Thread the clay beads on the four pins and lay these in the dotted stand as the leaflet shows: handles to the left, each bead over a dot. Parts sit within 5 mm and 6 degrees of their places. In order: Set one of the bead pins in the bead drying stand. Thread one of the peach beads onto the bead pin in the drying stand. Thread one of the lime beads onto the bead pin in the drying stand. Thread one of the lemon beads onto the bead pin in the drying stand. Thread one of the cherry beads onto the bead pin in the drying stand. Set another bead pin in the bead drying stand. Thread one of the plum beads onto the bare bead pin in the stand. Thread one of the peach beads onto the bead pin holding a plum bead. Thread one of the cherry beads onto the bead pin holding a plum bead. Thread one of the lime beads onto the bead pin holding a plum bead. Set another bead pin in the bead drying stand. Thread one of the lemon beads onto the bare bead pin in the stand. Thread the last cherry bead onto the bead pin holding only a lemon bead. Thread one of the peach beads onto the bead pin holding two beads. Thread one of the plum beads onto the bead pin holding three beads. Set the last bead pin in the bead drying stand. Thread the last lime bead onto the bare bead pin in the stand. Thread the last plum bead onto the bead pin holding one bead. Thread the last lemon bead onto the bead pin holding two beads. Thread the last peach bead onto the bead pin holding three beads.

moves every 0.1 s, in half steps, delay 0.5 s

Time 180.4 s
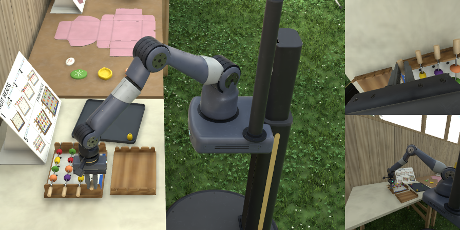C536 R438824578501600500400501497013e489707616

hold
hold
R502498504
hold
hold
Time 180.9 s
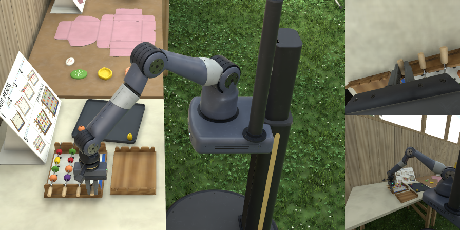C536 R438830578501600500400501497013e487712615

hold
hold
hold
hold
hold
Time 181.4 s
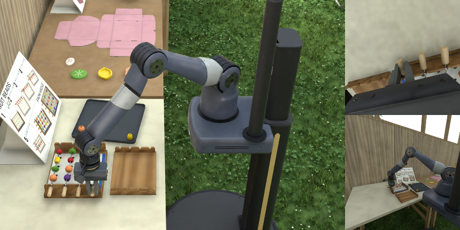C536 R438830579500600500400500497013e487712615

R501498502500500500523
hold
hold
hold
hold
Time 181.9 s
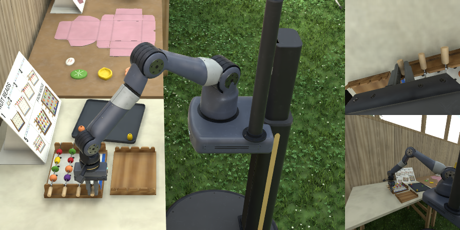C536 R438830579500600500400500497013e487712615

hold
R503482501
R503456501
R502434508503500501500
R502420519505500502500
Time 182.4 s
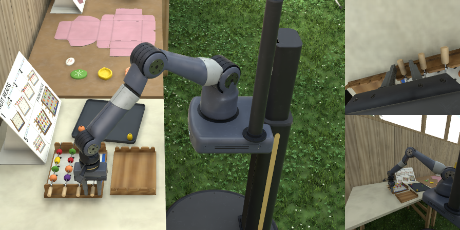C536 R438830579501600500400501497036e487712615

R503432543509498500500
R505462580515498499500
R504486602518500500500
R506496606521500501500
R507498607521500501500
